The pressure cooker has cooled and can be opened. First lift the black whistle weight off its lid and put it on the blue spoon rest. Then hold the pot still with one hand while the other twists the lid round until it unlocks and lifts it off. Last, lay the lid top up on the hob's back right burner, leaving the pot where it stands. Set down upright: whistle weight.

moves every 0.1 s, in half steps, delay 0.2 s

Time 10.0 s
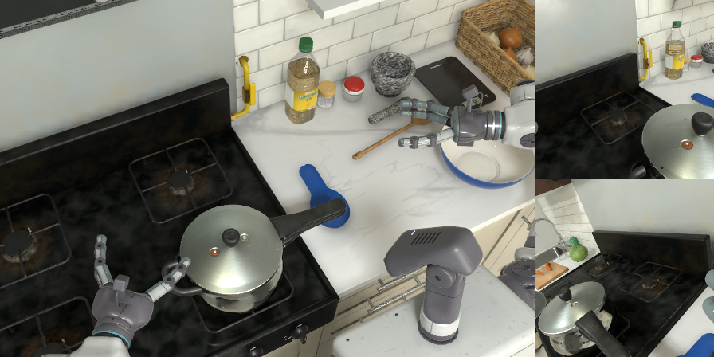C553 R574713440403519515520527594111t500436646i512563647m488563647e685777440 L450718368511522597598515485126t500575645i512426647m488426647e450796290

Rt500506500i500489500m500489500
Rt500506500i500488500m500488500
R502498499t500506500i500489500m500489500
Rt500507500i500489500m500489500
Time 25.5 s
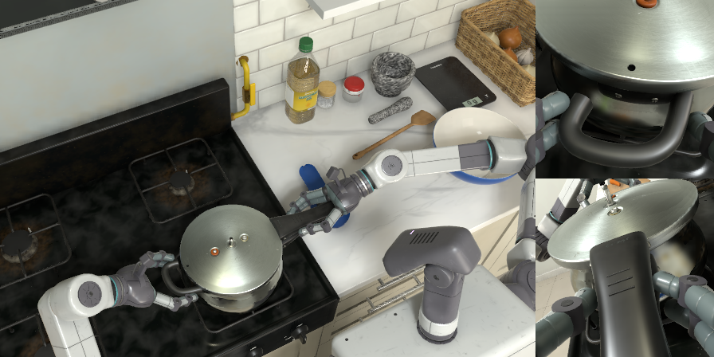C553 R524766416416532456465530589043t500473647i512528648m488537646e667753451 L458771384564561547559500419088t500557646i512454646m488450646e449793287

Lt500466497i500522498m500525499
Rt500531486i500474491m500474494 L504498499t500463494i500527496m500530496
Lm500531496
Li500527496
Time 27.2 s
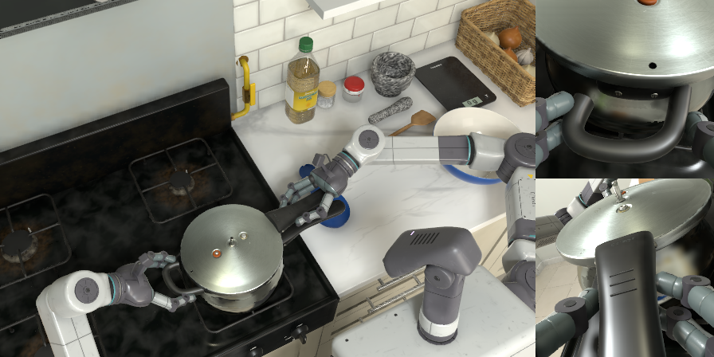C553 R520766422431532435442529576031t500475645i512529645m488518644e655758455 L458771383566562543555500417080t500551645i512455646m488453646e448791287

R480502523500480500500 L504498502501498502500
R478502521500482500500
R477504522501482502500 L504498502500496500500
R476504521501482502500
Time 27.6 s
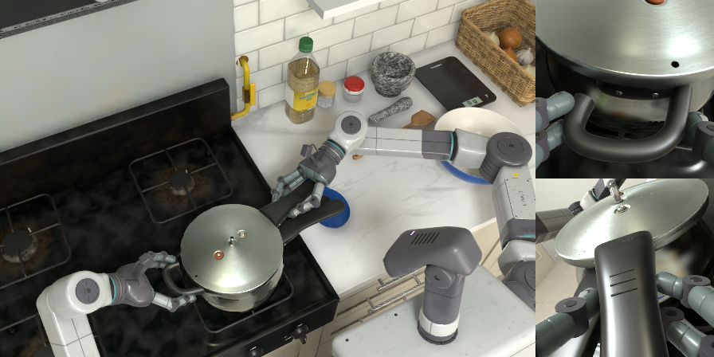C553 R516766427440532427433530568027t500476645i512529646m488512642e645759456 L458771383565562544556500417080t500552645i512455646m488453646e448791287

R474504519500482500500 L504498502502494499500
R476504518500484500500e436496499
R475504516502486499500 L505498503500494500500
R476504512502488499500
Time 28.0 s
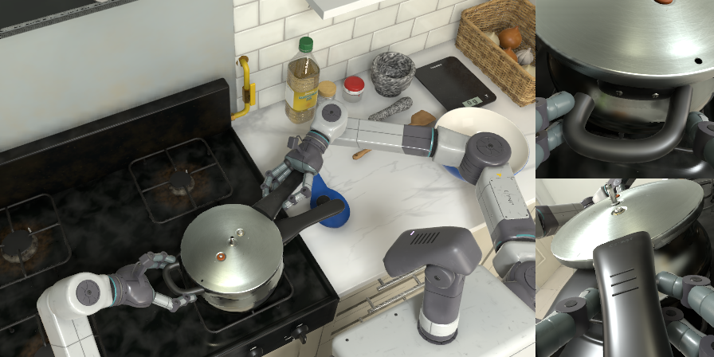C553 R511766432450531419424529559027t500476645i512529646m488512642e632759456 L458771383565561545557500418080t500552645i512455646m488453646e449792287

R479504510500490500500
R484502509500492500500
R488500505500494500500t500527488i500469490m500499499
L504498502
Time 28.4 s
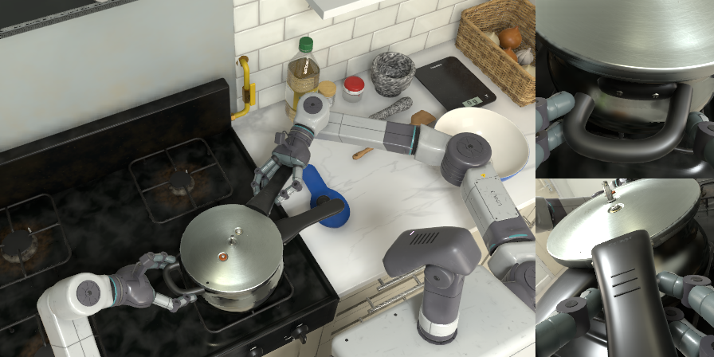C553 R507767434459531414419529550027t500477645i512530647m488512642e622759455 L458771383565562545557500418080t500552645i512456646m488453646e449792287

hold
hold
R502498499
R502496499
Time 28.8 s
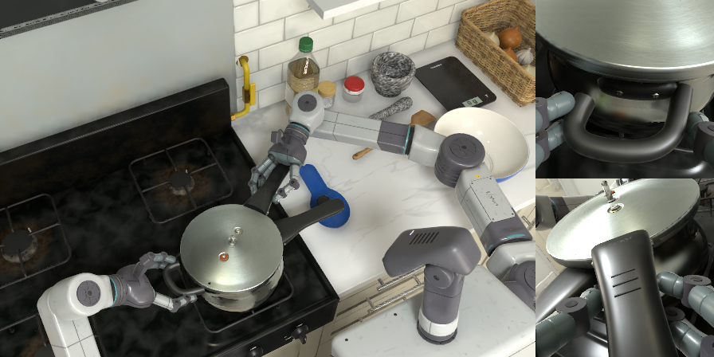C553 R506767434460531414418529549027t500477645i512530647m488512642e620759454 L458771383565562545557500418080t500552645i512456646m488453646e449792287

R502492499
R502490499500502500500
R502486499
R502484499
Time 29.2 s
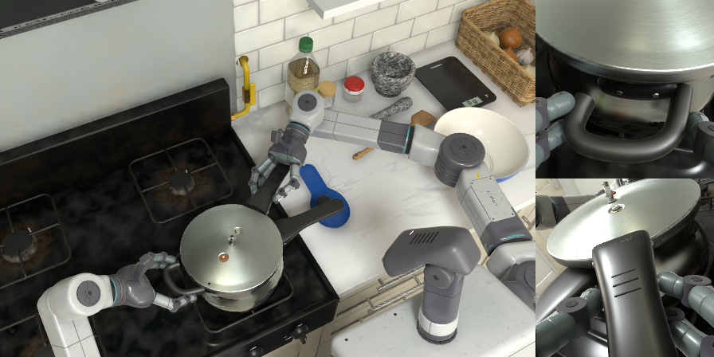C553 R506766435460532414418529549027t500477645i512530647m488512642e620758454 L458771383565561545557500418080t500552645i512456646m488453646e449792287

R502478499
R502474499 Lt500465496m500527497
R500468497
R503466497
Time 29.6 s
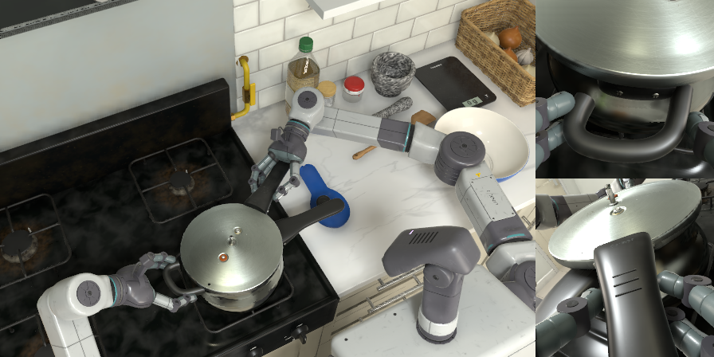C553 R506763434460534415419530550027t500478645i512531647m488513642e620757454 L458771383565561545558500418080t500552645i512456646m488453646e449792287

R504476499t500525489i500467489m500497499
R504486502
R504494502
R504494499494500505500
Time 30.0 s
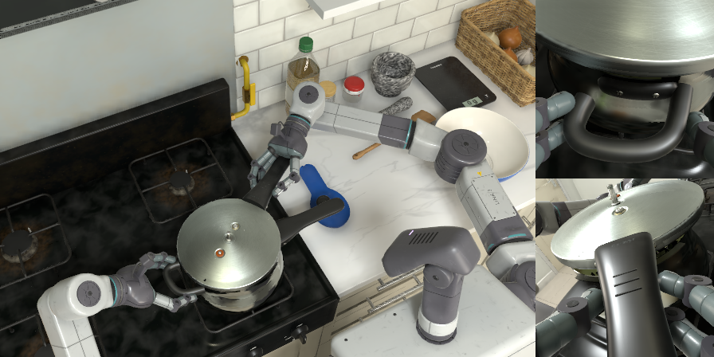C553 R506760434459534415419529550027t500478645i512531647m488512642e619755454 L458771383565561545558500418080t500552645i512456646m488453646e449792287

hold
hold
hold
hold
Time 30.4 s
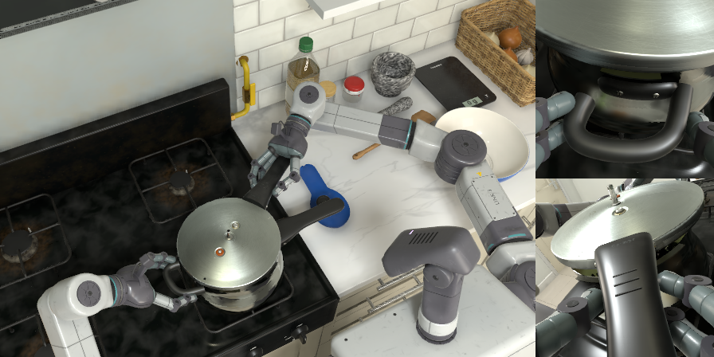C553 R506760434459532415419529550027t500478645i512531647m488512642e620756454 L458771383565561545558500418080t500552645i512456646m488454646e449792287

hold
hold
R503494500495500504500
hold
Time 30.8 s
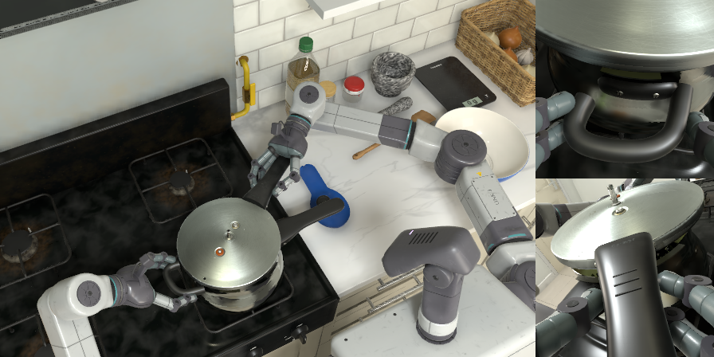C553 R506760434459532415419529550027t500478645i512531647m488512642e620756454 L458771383565561545558500418080t500552645i512456646m488454646e449792287

R504496499
Lt500469497i500522497m500524497
R505488506494504502500 Lt500486500i500510500m500511500
R505478515494510502500 Lt500501500i500499500m500499500
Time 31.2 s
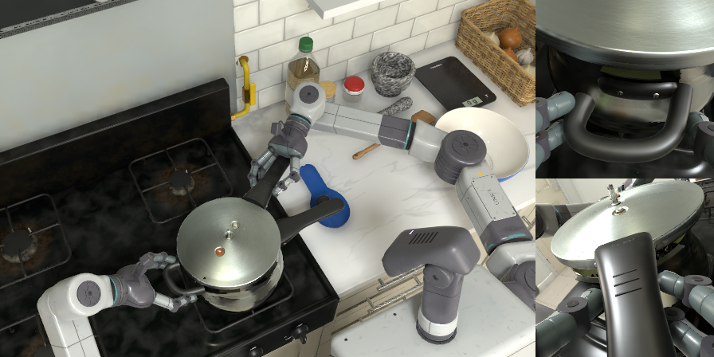C553 R506760435459532415419529550027t500478645i512531647m488512642e620756454 L458771383565561545558500418081t500552645i512456646m488453646e449792287

R505470525497518503500e517484504
R506466532497522503500e524480503 Lt500501500i500498500m500498500
R504466539497526503500e524490503 Lt500501500i500498500m500498500
R501470544495528504500e524498503 Lt500502500i500496500m500496500
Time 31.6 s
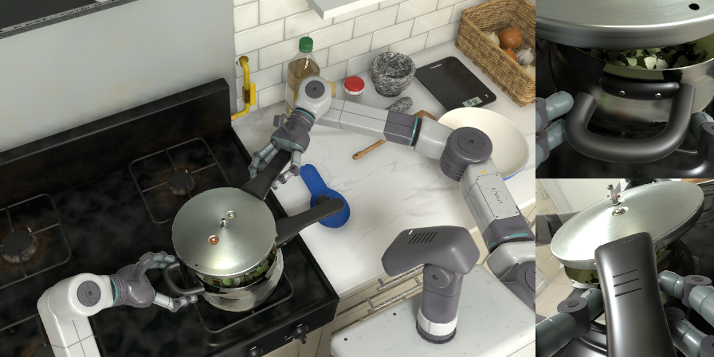C553 R506755440449532420425530559027t500478645i512531647m488512642e625752455 L458772383564561546558500419086t500556645i512454646m488452646e449792287

R496480548497532505500e527500504 Lt500506500i500489500m500491500
R495488546498532504500e520504504 Lt500511500i500485500m500487500
R492494543497532503500e518506503 Lt500508500m500490500
R488498542497532503500e517508501 L503496497t500502501i500494500
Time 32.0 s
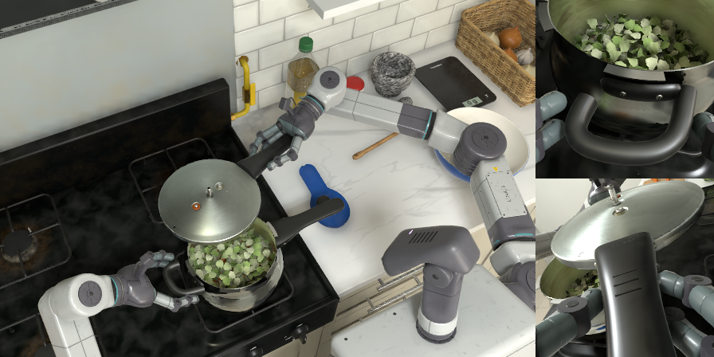C553 R503751452431532435442529576027t500478645i512531647m488512642e631750455 L458772384564561546559500419106t500565645i512442647m488441647e449793287

R487500543498532504500e513508502 L494488492t500497501
R484500543498532504500e508506501 L480474483
R483502538498532504500e508506501 L467460468
R481502537498532504500e506506500 L458446454
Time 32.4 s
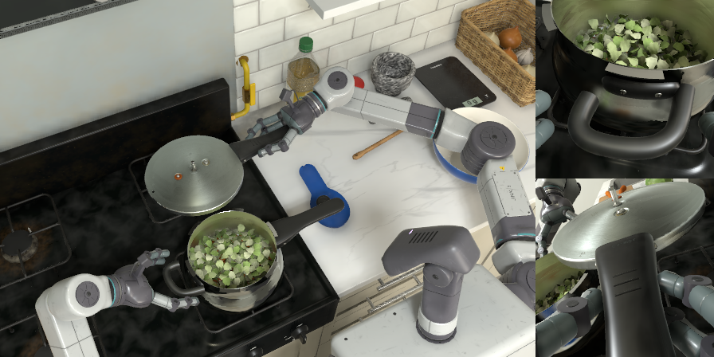C553 R499753461418532453462530588027t500477645i512531647m488512642e635750456 L455768381564561547559500419108t500563646i512438647m488438647e449791287

R479518531498532504500e500512503 L458440444
R478532527500532506500t500525489i500467487e500516503 L462436437
R482552513500532506500e510522502 L473446441
R489568496500530506500e513524502 L485458455
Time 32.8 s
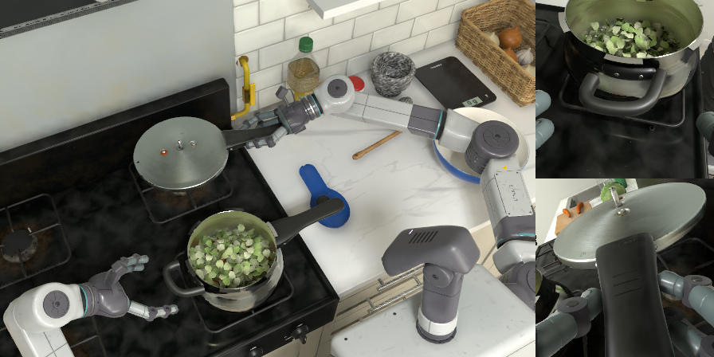C553 R493757468410532472482530594027t500477645i512531647m488512642e637750456 L446757370564561547559500419108t500563646i512438647m488438647e447786285

R495570485500526503500e510524502 L495474473
R496562483500524503500e504520502
R496546483500520506500e497516503
R498534486500514506500e494514502
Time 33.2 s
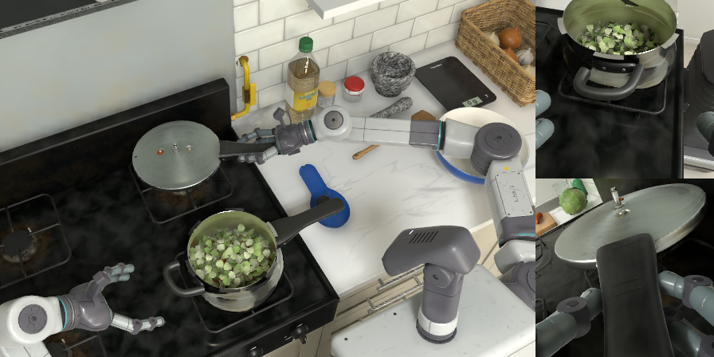C553 R491773467406533491501530595027t500477645i512530646m488512642e640751456 L444752364564561547559500419108t500563646i512438647m488438647e447784285

R501514492501508504500e496514501
R503502495e494518502
Re497522503
R503496497502500506500
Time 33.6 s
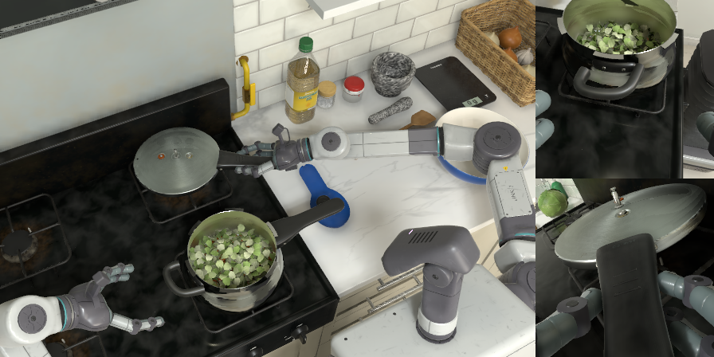C553 R490778466406533498508530595027t500477645i512531646m488512642e640750456 L444752364564561546559500419108t500563646i512438647m488438647e447784285

hold
R503494497502500506500
hold
hold
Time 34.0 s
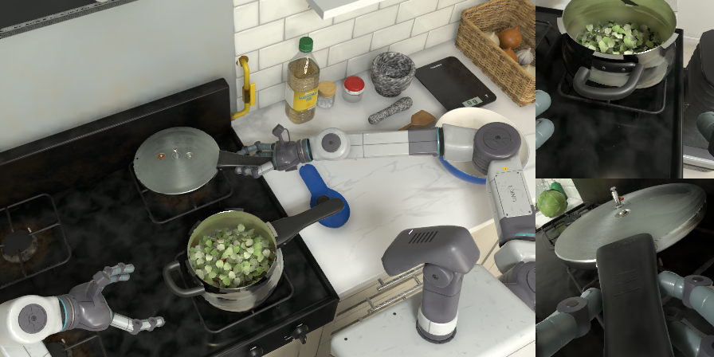C553 R490779466405532498508529595027t500477645i512531646m488512642e640751456 L444752364564561546559500419108t500563646i512438647m488438647e447784285

L505496496
R503492497502500506500 L507494496
hold
hold
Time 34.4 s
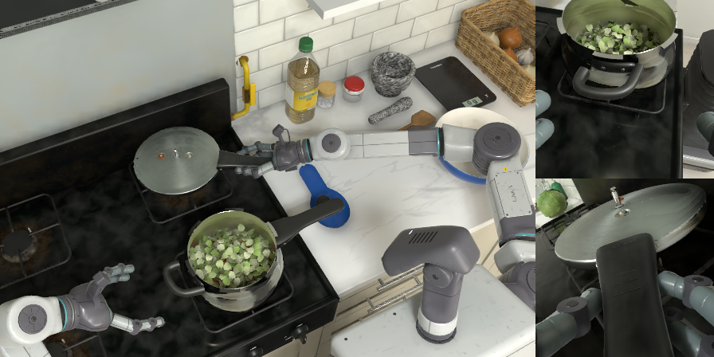C553 R490779466405532499508528596027t500477645i512531646m488512642e640751456 L444752364564561546559500419108t500563646i512438647m488438647e447784285

R505492496
L503496497
R503492497
hold
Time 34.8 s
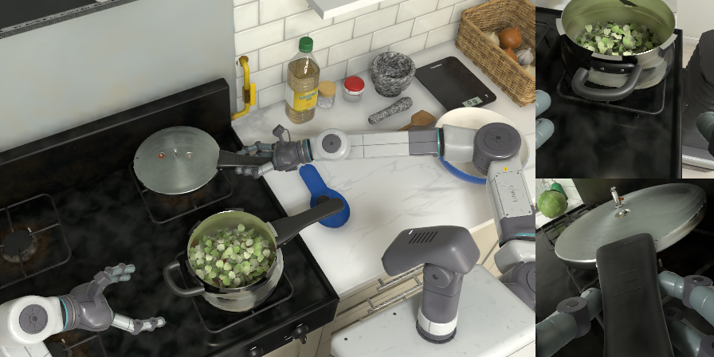C553 R490778466405532499508528596027t500477645i512531646m488512642e640751456 L444752364564561546559500419108t500563646i512438647m488438647e447784285

hold
hold
hold
hold
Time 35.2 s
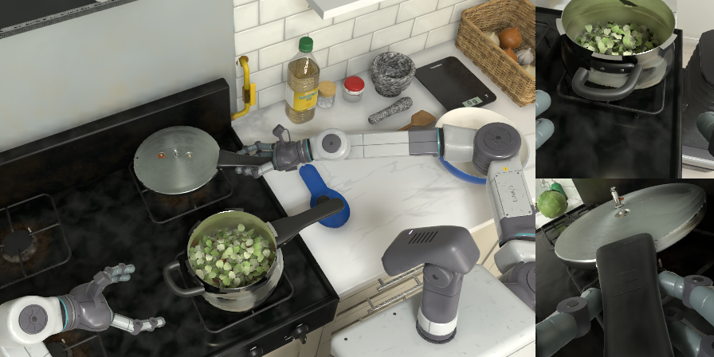C553 R490778466405532499508528596027t500477645i512531646m488512642e640751456 L444752364564561546559500419108t500563646i512438647m488438647e447784285

hold
R503500495501500502500
R505508493502500499500
R503514492500498497500t500524490m500497498
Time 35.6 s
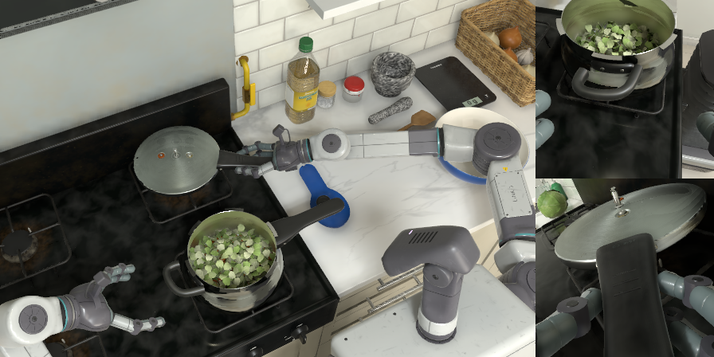C553 R490779465406533499508528596027t500477645i512531646m488512642e640750456 L444752364564561546559500419108t500563646i512438647m488438647e447784285

R502514493499498496500
R502516493500500494500
R502514493502502496500
R503512495500500497500
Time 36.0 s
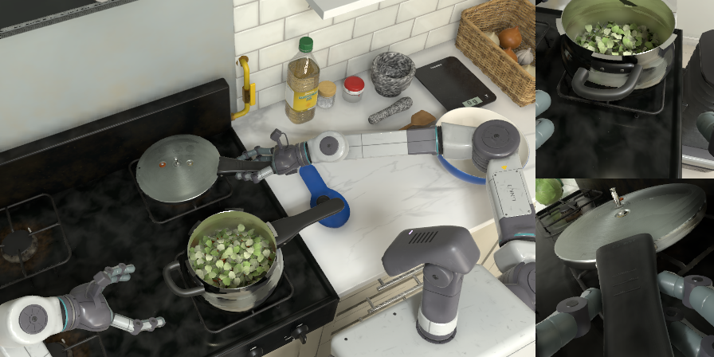C553 R490784465408539498510528596027t500477645i512530646m488512641e638747455 L444752364564561546559500419108t500563646i512438647m488438647e447784285

R505512496500500497500
R505514496500500494500
R503516497500500494500
R503516497500498494500 L503496497
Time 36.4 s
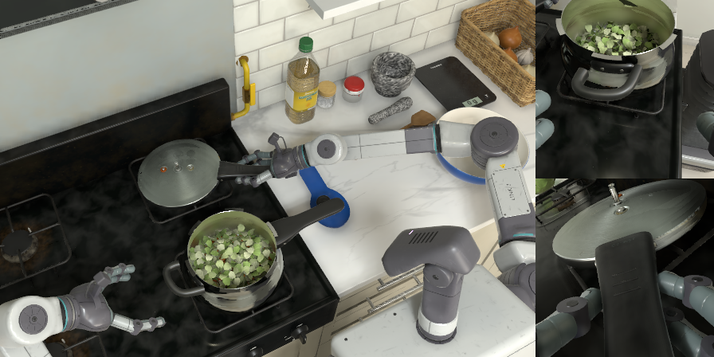C553 R490788464410543499512527596027t500477645i512530646m488512641e636744455 L445752364564561546559500419108t500563646i512438647m488438647e447784285

R503516497499498493500
R503512497500500494500
R502506499502500496500
R502504499502498496500
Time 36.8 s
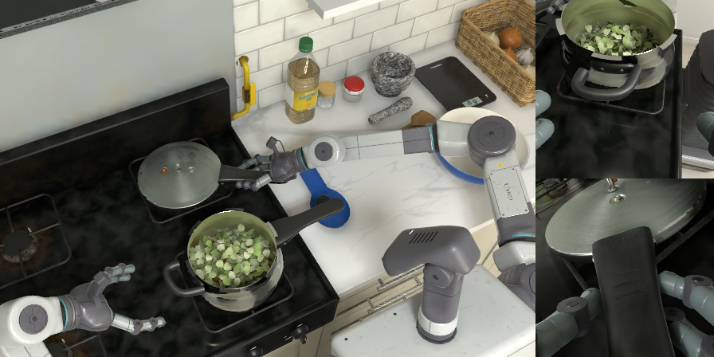C553 R490792464412547498513527595027t500477645i512531646m488512642e634743455 L444752364564561546559500419108t500563646i512438647m488438647e447784285

R502502499501498492500t500519493i500475492m500497498
Rt500506498i500491498m500499499
Rt500499500i500500501m500501500
Rt500498500i500501500m500501500
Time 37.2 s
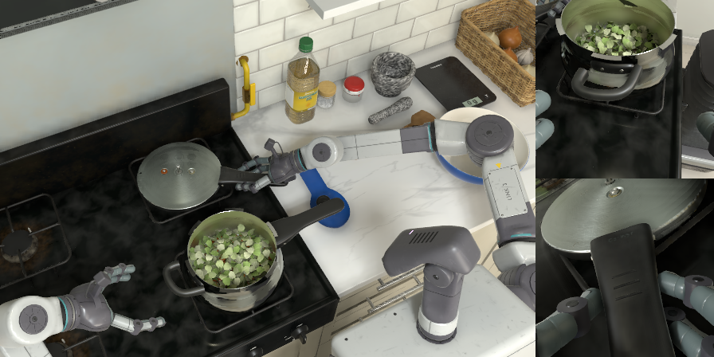C553 R490793464413550498513527595028t500477645i512531646m488513642e633741454 L444752364564561546559500419108t500563646i512438647m488438647e447784285

Rt500498500i500501500m500501500
Rt500498500i500501500m500502500
Rt500493500i500504500m500509501
Rt500489501i500509500m500520503
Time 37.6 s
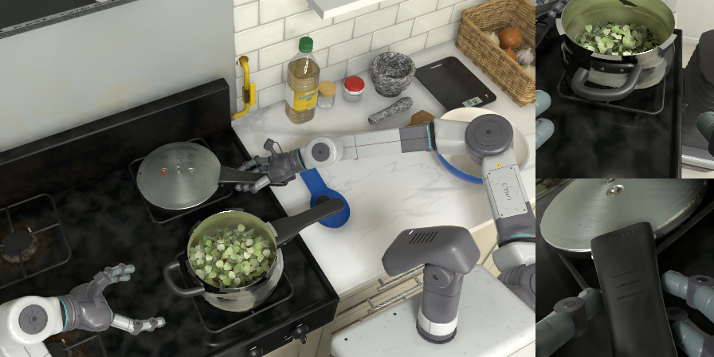C553 R490794464414550498513527596033t500475645i512534646m488515643e633741454 L444752364564561546559500419108t500563646i512438647m488438647e447784285

Ri500509500m500523503
Rt500494500i500504500m500519502
Ri500499500m500506501
Ri500496500m500499501
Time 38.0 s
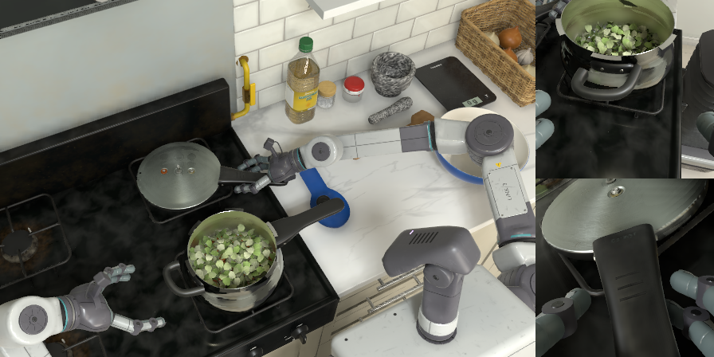C553 R490793464414551498513526596058t500464646i512543647m488537646e633741454 L444752364564561546559500419108t500563646i512438647m488438647e447784285

Rt500499500i500495500
Ri500495500m500498500
hold
hold
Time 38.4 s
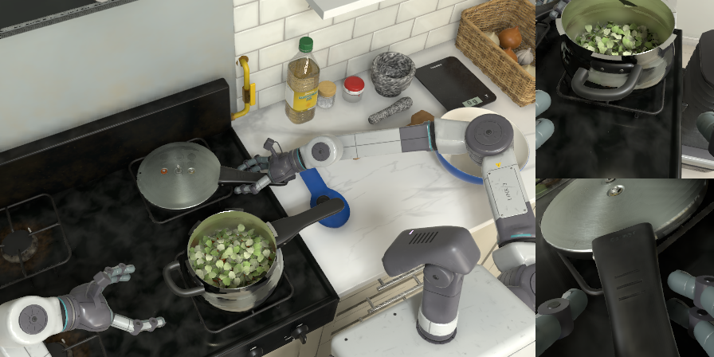C553 R490793464414551498513526596057t500463645i512538647m488537647e633741454 L444752364564561546559500419108t500563646i512438647m488438647e447784285

hold
hold
hold
R504498499
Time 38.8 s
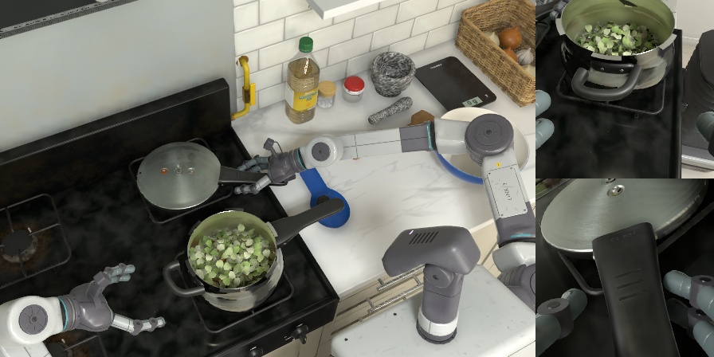C553 R490793464414551498513526596056t500463645i512536647m488536647e633741454 L444752364564561546559500419108t500563646i512438647m488438647e447784285

hold
hold
R503496500
hold
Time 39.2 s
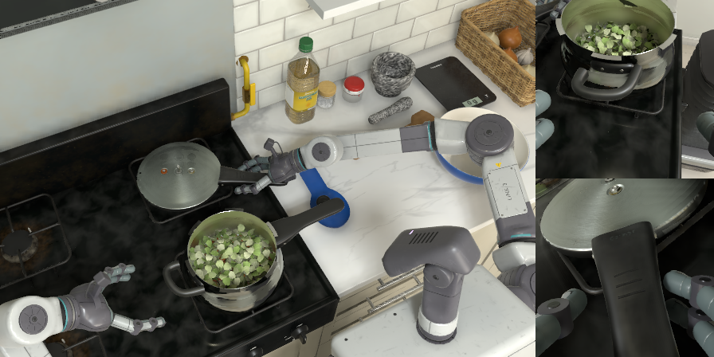C553 R490793464414551498513526596056t500463645i512536647m488536647e633741454 L444752364564561546559500419108t500563646i512438647m488438647e447784285

hold
R506480498
R509460498
R514440498
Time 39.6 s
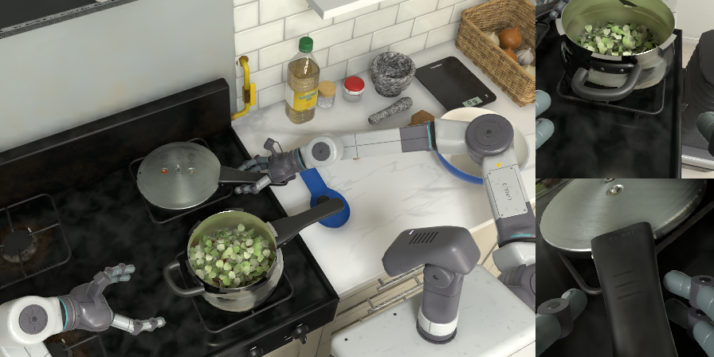C553 R490792464414551498513527596056t500463645i512536647m488536647e633740454 L444752364564561546559500419108t500563646i512438647m488438647e447784285

R521428497502500499500
R530416498505496493500m500498500
R537410500509494489500m500499500
R538414499510492487500
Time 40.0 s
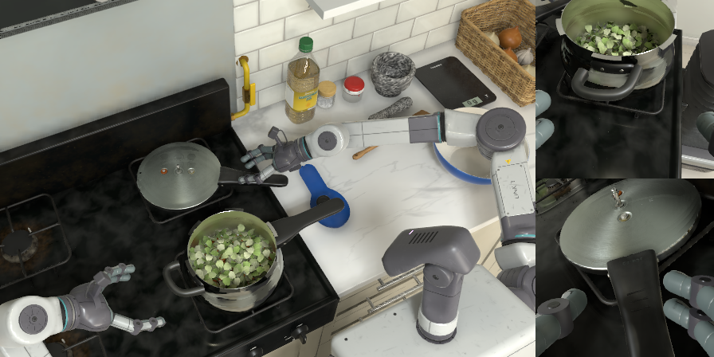C553 R495775464415553498512523596056t500463645i512536647m488536647e637730451 L445752364564561546559500419108t500563646i512438647m488438647e447784285

R541414499511492485500
R543418501510492487500
R541422499509492489500
R530442498508494491500e506470482
